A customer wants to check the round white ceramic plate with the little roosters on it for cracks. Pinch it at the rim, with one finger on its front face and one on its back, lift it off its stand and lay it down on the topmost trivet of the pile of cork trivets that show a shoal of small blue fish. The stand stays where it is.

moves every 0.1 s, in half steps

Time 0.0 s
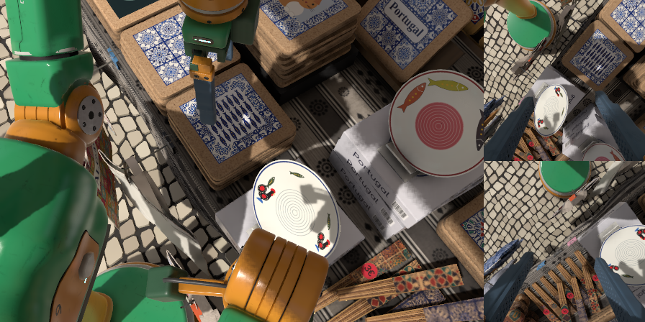C567 R506640264499600500519500598080e481593221 L494623328501600500520499598080e452578351

R497500499 L497500499500500500493
L503508497499504498500
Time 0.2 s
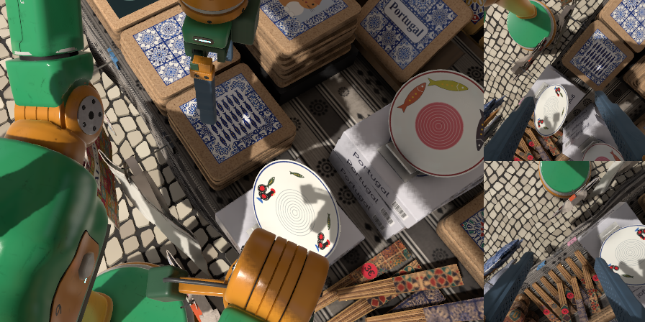C567 R506640264499600500520500598080e481593221 L495623328501600500520500598073e452578351

L515518494496508495487e519520520
L531534491490516491500e529536533
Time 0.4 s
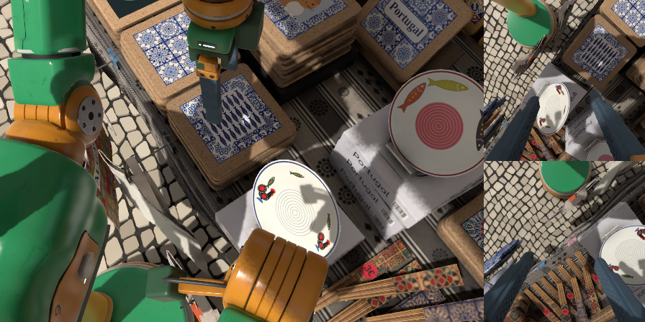C567 R506640264499600500520500598080e481593222 L497625327503600498524501597066e453580353

L545550488484524487492
L553558486483528485500
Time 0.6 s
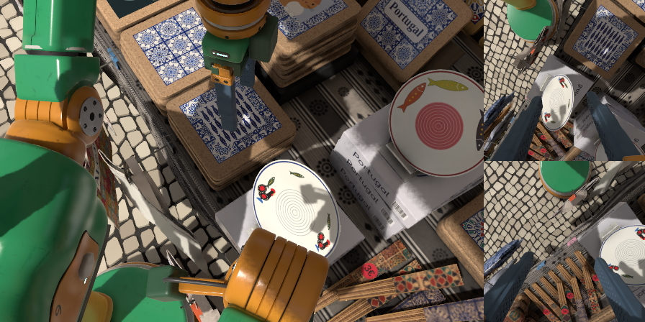C567 R507640265499600500519500598080e481593222 L503632326506599491534506594058e457584357

R497500497 L555558486482528484493
L554558484482528484500
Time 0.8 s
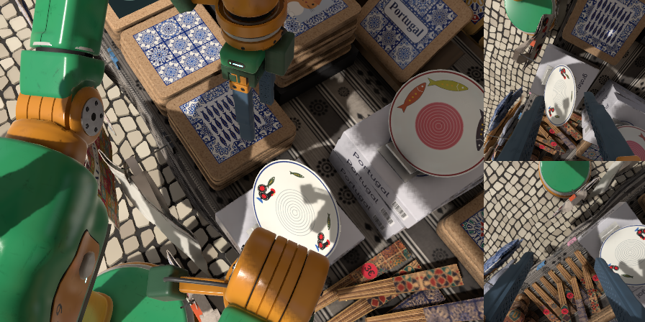C567 R507640264499600500519500598080e481593221 L509638325510598484544510589051e460589360

L554558484484528483493
L554558484484528483500
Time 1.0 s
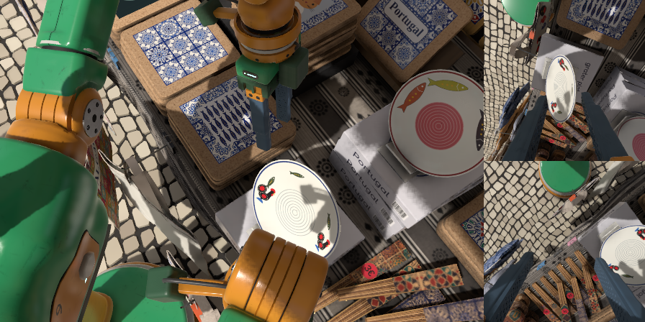C567 R506640264500600500519500598080e481593221 L515645324513596477554512584044e463595362

L554558484482528484492
L547550487485524485500
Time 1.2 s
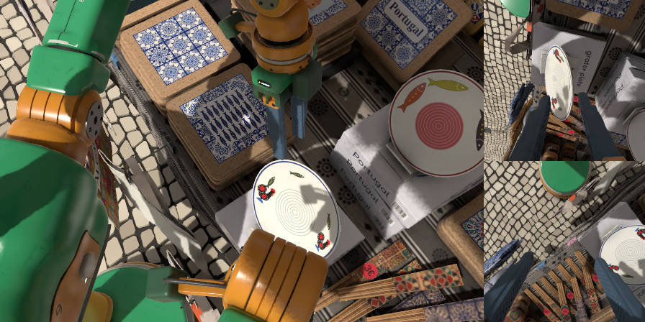C567 R506640264500600500519500598080e481593221 L521651322515594470563515577036e466600364

L535536492488516488500
L519520494493510490500
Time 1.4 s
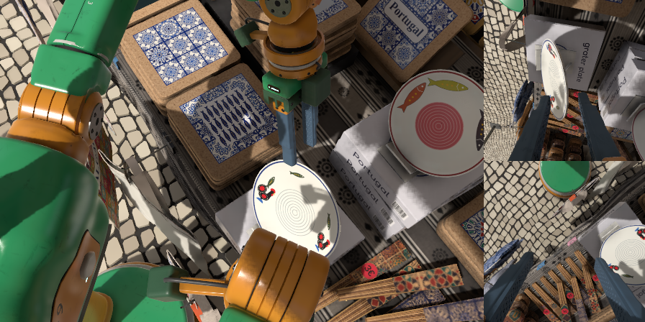C567 R507640264499600500519500598080e481593221 L524655322517592465567515573036e468603364

L507506497
L499500498
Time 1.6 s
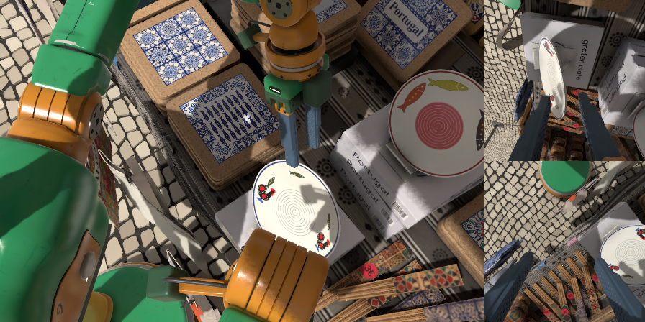C567 R506640264499600500519500598080e481593221 L525655322518592465568515572036e468604364

hold
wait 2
R497500499
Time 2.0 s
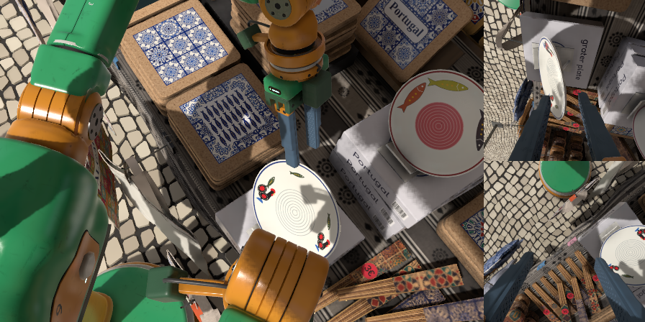C567 R506640264499600500519500598080e481593221 L525655322518592465568514572036e468604364

L495498498
hold
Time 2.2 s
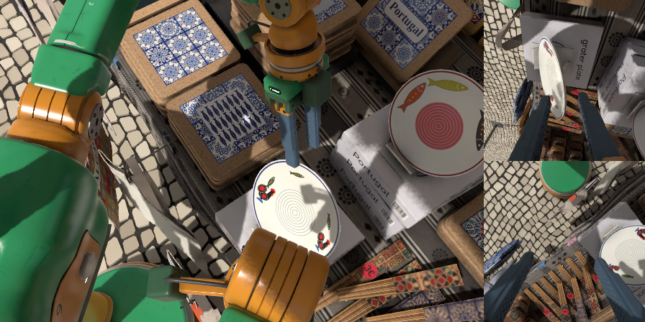C567 R506640264499600500520500598080e481593221 L525655321518592465568514572036e468604365

hold
hold
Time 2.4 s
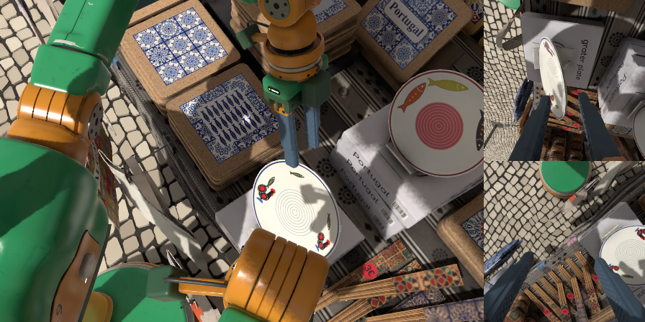C567 R506640264499600500519500598080e481593221 L525655321518592465568514572036e468604365

L501516493499502503500
L505532487497504503494
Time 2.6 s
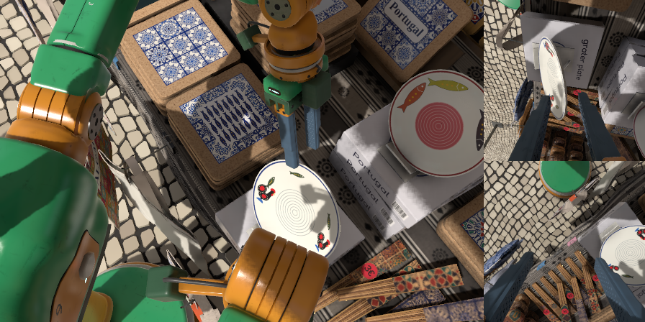C567 R506640264499600500519500598080e481593221 L525656321517592464568515571036e469603364

L505538485495504504500
L505534485495504504484
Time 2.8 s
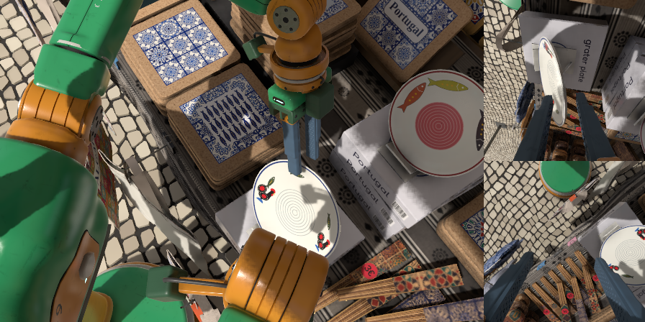C567 R506640264499600500519500598080e481593221 L526661319515592463569517570030e471603363

L503530486494502502500
L501526487494502502500
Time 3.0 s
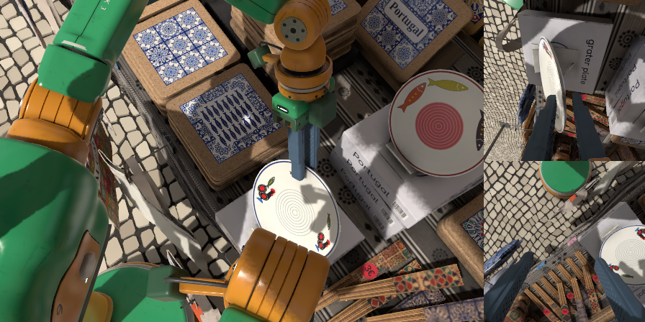C567 R507640264499600500519500598080e481593221 L526663318513591461570519569020e473603363

L499514492
hold
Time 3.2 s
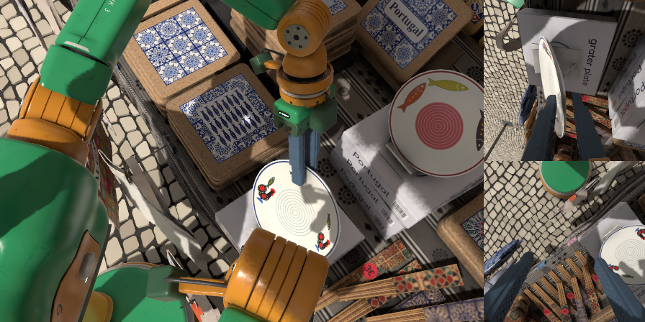C567 R506640264499600500519500598080e481593221 L527666317512591460570521568020e474603362

hold
L496498500500500500480
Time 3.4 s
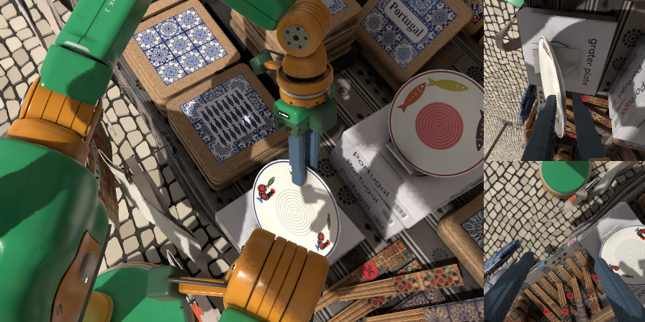C567 R506640264499600500519500598080e481593221 L527666317512591460570521568020e473603362

hold
hold
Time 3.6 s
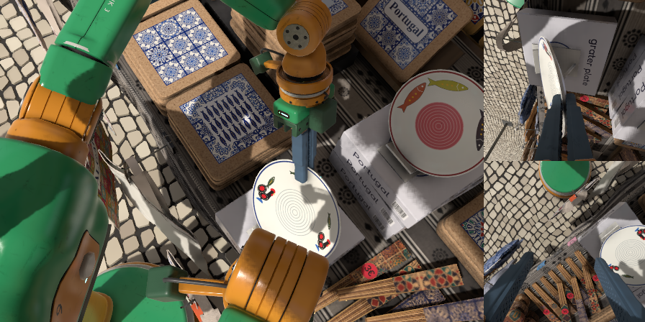C567 R506640264499600500519500598080e481593221 L527666317512591459570521568005e473603362

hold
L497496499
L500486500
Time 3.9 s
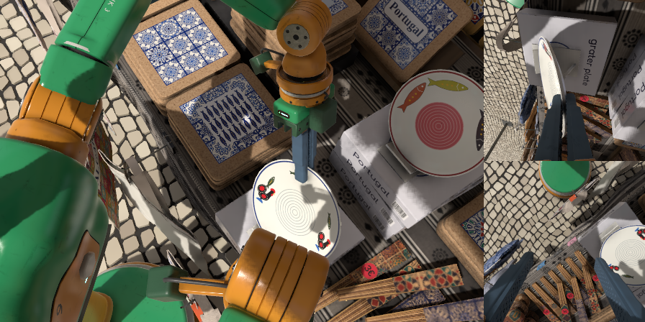C567 R506640264499600500519500598080e481593221 L527666317512591460570521568005e473603362

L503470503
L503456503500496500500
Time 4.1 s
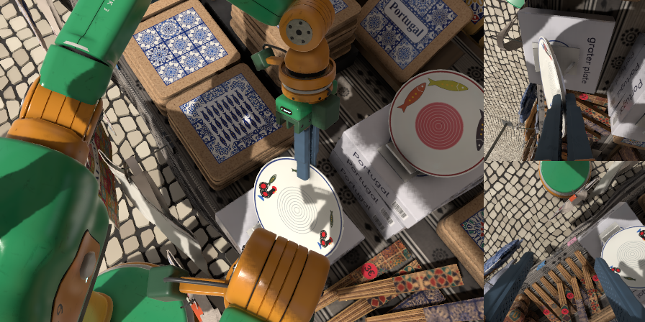C567 R507640264499600500519500598080e481593221 L527663318512591460570521568005e473602362

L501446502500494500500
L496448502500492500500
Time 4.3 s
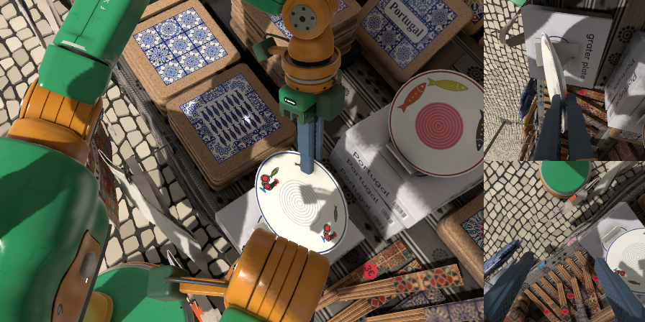C567 R507640264499600500519500598080e481593221 L528657318513591460569521570007e473601361

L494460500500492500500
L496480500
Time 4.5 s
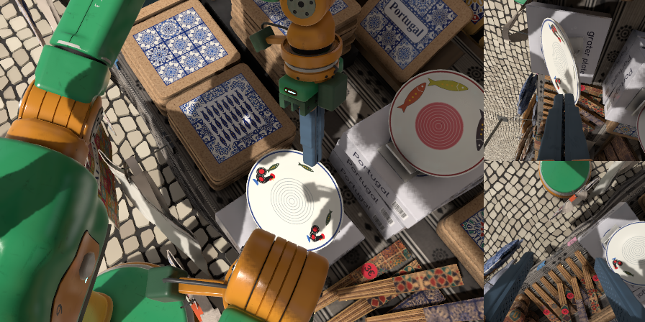C567 R506640264499600500519500598080e481593221 L528653318514591460566521572000e472599362

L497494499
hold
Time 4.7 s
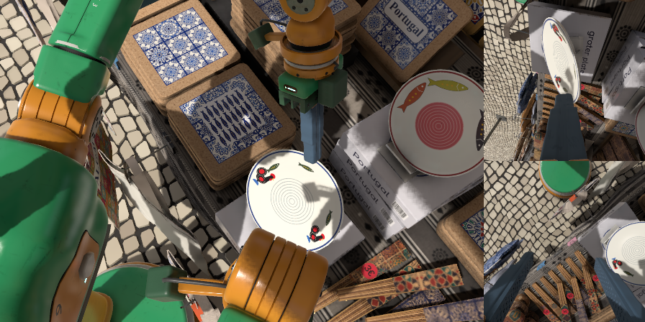C567 R506640264499600500519500598080e481593221 L528652319514591461566521572000e472599361

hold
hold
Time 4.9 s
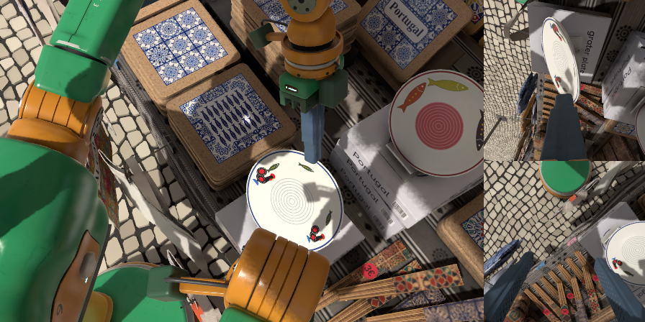C567 R507640264499600500519500598080e481593221 L528652319514591460566521572000e472599361

L494508511502496504536
L494520526502494510500
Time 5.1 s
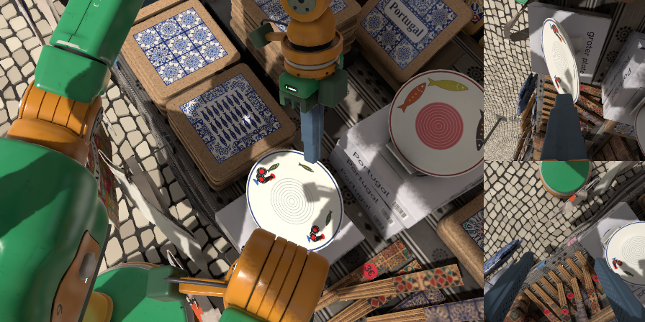C567 R506640264499600500519500598080e481593221 L527653319514591461565522573001e472599362

L494530533502492514500
L494534531502492514512
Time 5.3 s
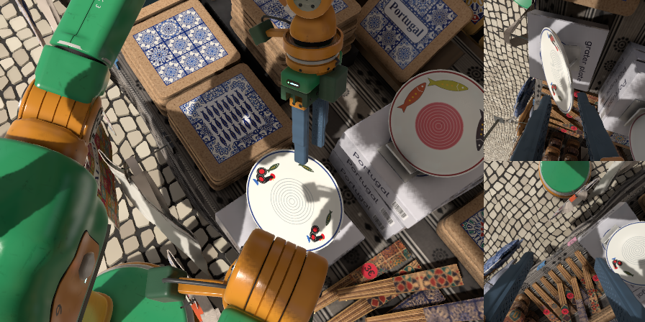C567 R506640264499600500519500598080e481593221 L527656323510592461562525575036e472600362

L495534515498494512500
L496532495497498508491
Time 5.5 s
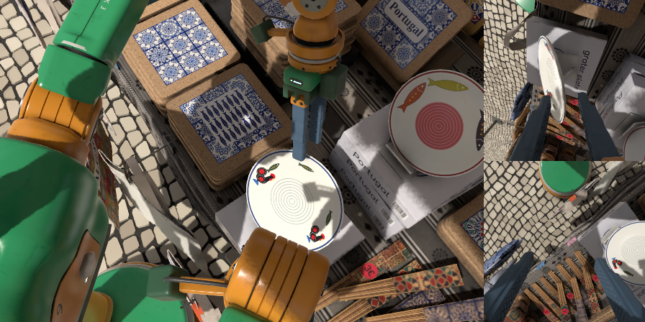C567 R507640265499600500519500598080e481593221 L527660325506592461559528576035e473602362

L496528486495502504500
L496524486496502502494
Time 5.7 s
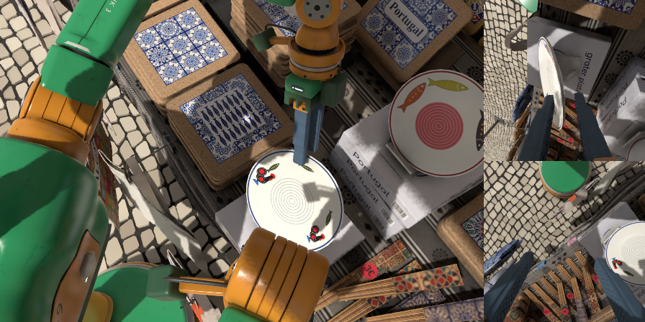C567 R506640264499600500519500598080e481593221 L527663324504591459559531575026e475602361

L498520490496500502500
L499514492
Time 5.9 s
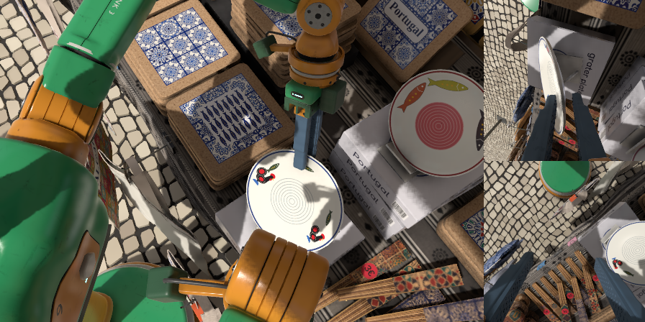C567 R506640264499600500520500598080e481593221 L527665323503591458559532574020e476603361

L498506494498500501500
hold
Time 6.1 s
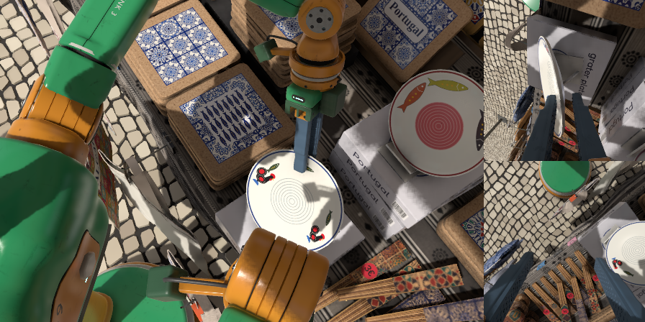C567 R506640264499600500519500598080e481593221 L527666323503590457559533574020e476603361

hold
L497498499500500500480
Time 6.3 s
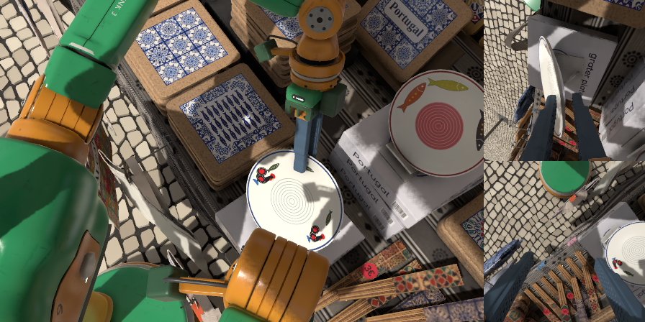C567 R506640264499600500519500598080e481593221 L527666323503590457559533574020e476603361

hold
L497500497
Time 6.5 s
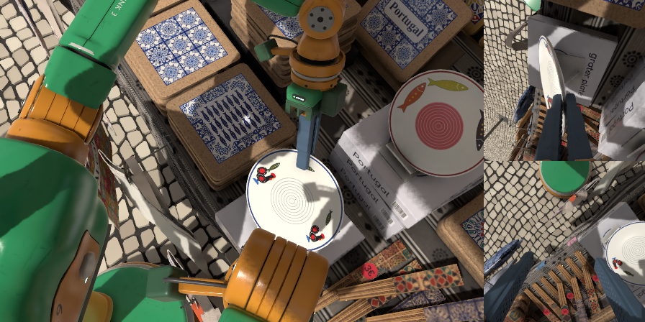C567 R506640264499600500519500598080e481593221 L527666323502590457558534574005e476603360

hold
hold
hold
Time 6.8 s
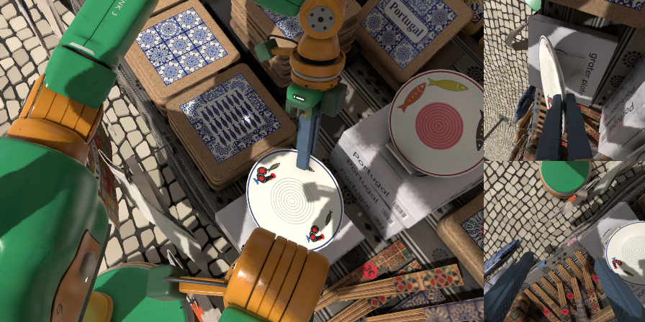C567 R506640264499600500519500598080e481593221 L527666322502590457558534574005e477603360

L501486502
L505472507
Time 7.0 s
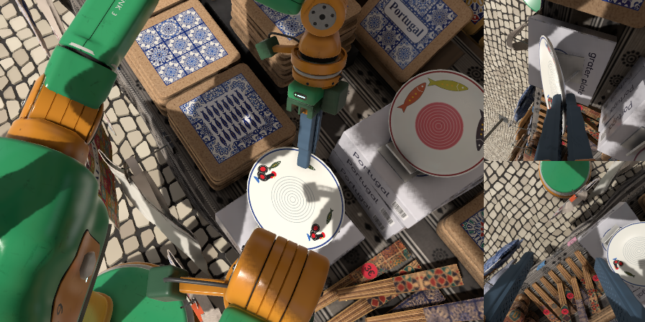C567 R507640264499600500519500598080e481593221 L527665323502590457559533574005e477603360

L505458507501498497500
L500450504499494498500
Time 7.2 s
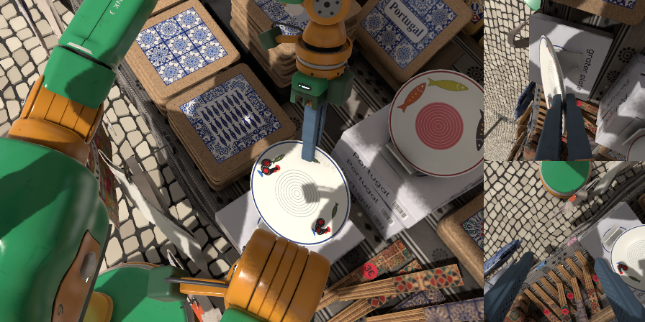C567 R507640264499600500520500598080e481593221 L528660324504591458558533575005e476601360

L497450503500492500500
L494456500500492500500
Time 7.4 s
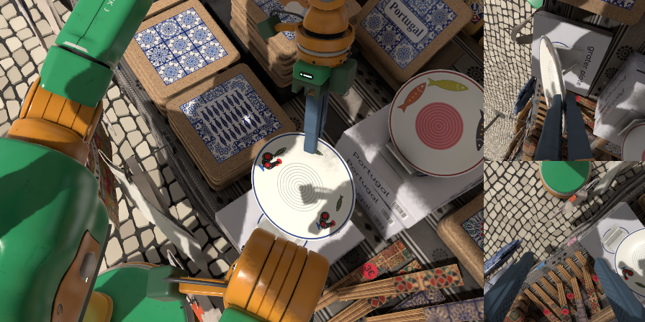C567 R506640264499600500519500598080e481593221 L528655325505591458555533577005e475600360

L495474498
L495490498498498501500
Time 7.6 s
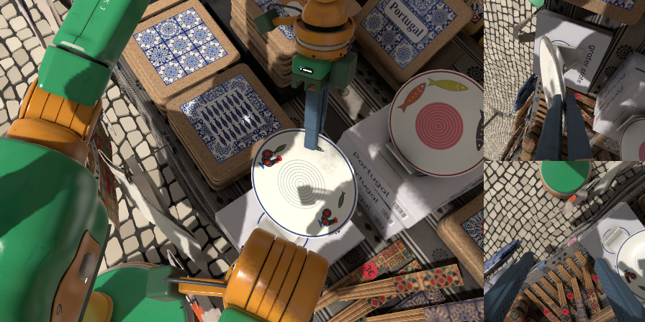C567 R506640264499600500519500598080e481593221 L528652324506591458554533577005e474599360

hold
hold
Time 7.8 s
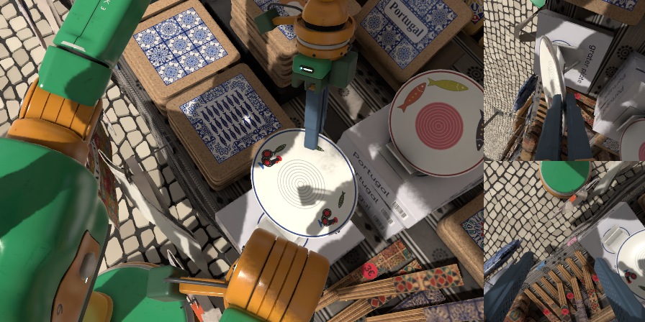C567 R507640264499600500519500598080e481593221 L528652325505590457554533577005e474599360

L491500508496494500500
L484500518491486499500
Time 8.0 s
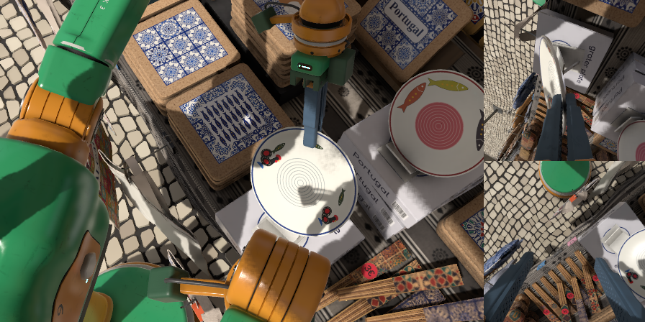C567 R507640264499600500519500598080e481593221 L527653326507589456552535578005e473600361

L477498523488482498500
L472498525488482498500
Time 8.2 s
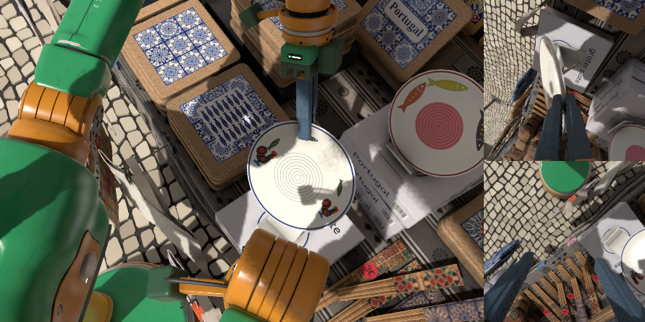C567 R506640264499600500519500598080e481593221 L526653328510588453548537580005e469606365

Re502502504 L472500525487480499500e484630518
L470502528485476500500e498658494
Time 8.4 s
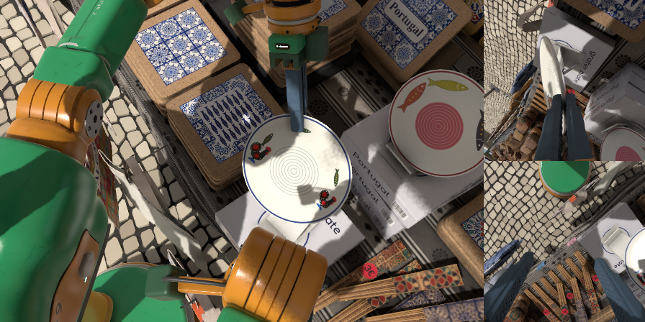C567 R506640265499600500519500598080e481593221 L522653331516584449541542581005e467619367

L465506536481468501500e487626484
L460508539481466501500e466582486
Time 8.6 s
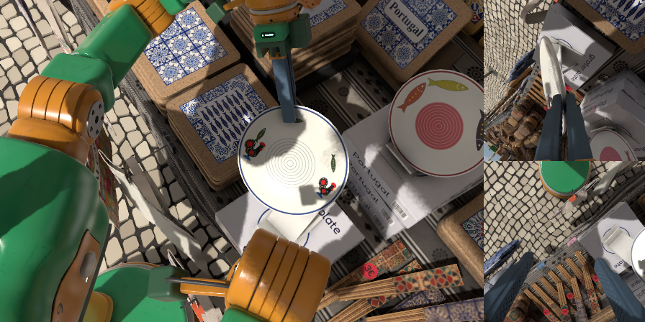C567 R507640264499600500519500598080e481593221 L519653335522580444531548582005e466634365

L456508540482466503500e453552492
L457506538482466503500e448538494
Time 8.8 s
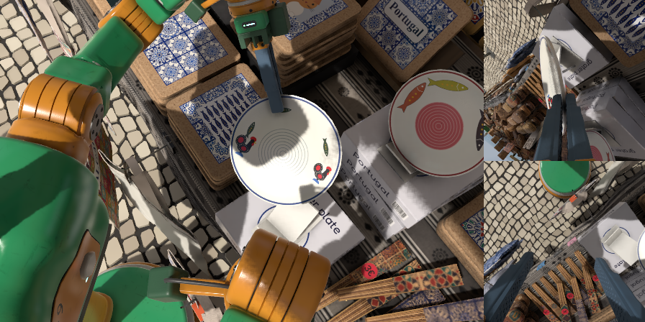C567 R506640264499600500519500598080e481593221 L515654339529576442520554581005e461641364

L458508535481466501500e440532493
L461510532481468501500e439528489
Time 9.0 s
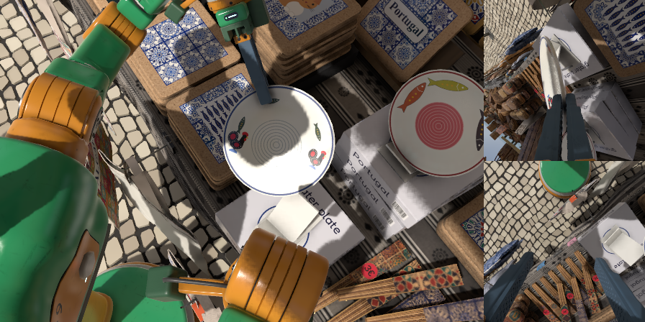C567 R506640264499600500519500598080e481594221 L512655342535573441513559580005e454645363

L461512532481468501500e436520488
L462514529480468500500e433516485
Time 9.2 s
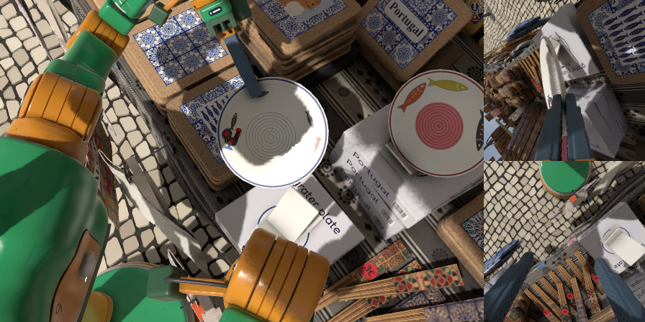C567 R506640264499600500519500598080e481593221 L507657346544567440501566575005e448648361

L462514527480468500500e429512480
L462516527481468501500e430506478
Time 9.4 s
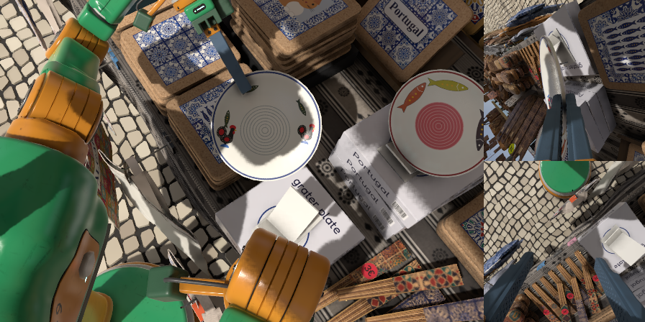C567 R506640264499600500519500598080e481593221 L503659349552562441493572569005e440649359

L461520525481468501500e432504472
L463522524480468500500e442512466
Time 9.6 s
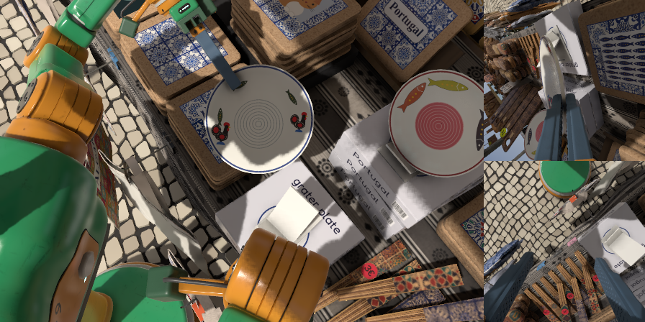C567 R506640264499600500519500598080e481593221 L499661352559558443484577562005e432650356

L464522524480468500500
L465522521480468500500
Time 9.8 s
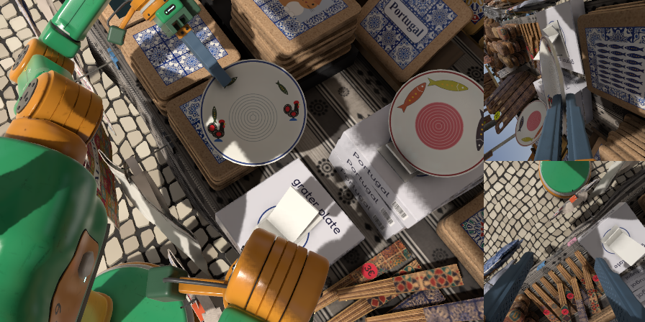C567 R506640264499600500520500598080e481594221 L496664354566553447478581554005e427652351

L465524519480468500500
L467524518480468500500
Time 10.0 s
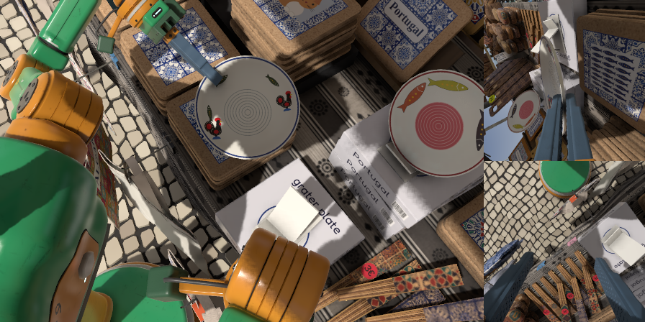C567 R506640264499600500519500598080e481594221 L492667356572549451472585545005e424655346

L467524518480468500500
L468522516480468500500
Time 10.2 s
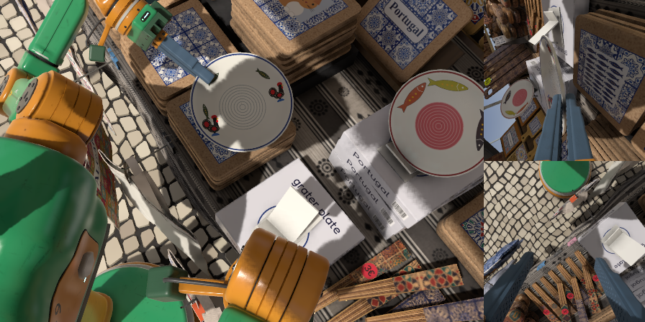C567 R506640264499600500519500598080e481594221 L489669358578546457467588534005e421657341

L469524515480468500500
L471530514482470499500
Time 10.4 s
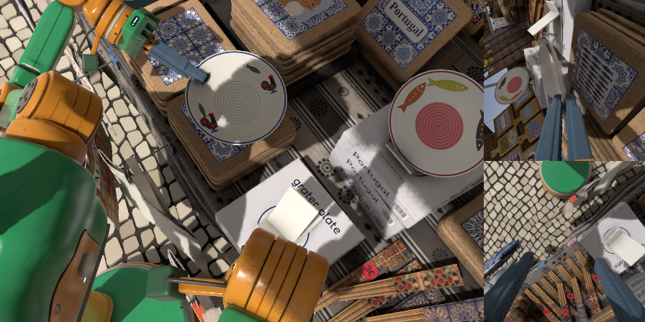C567 R506640264499600500519500598080e481594221 L486672360583543464464590524005e419658336

L473540514482472499500
L482548508488482498500
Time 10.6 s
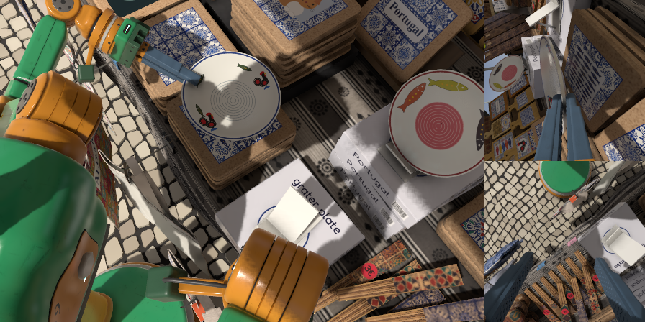C567 R506640264499600500519500598080e481594221 L484677362587540469463592514005e418660332

L492548501496492500500
L497530499
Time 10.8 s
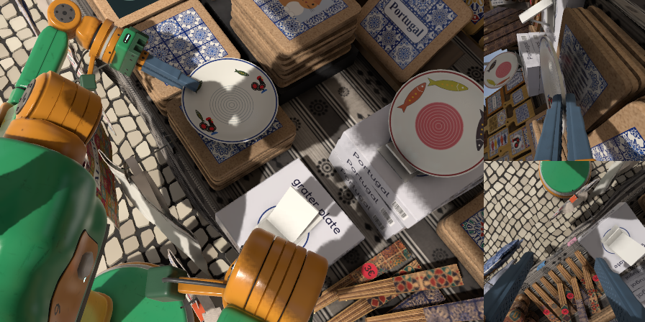C567 R506640264499600500519500598080e481594221 L484682362587539471463592513005e419661329

hold
hold
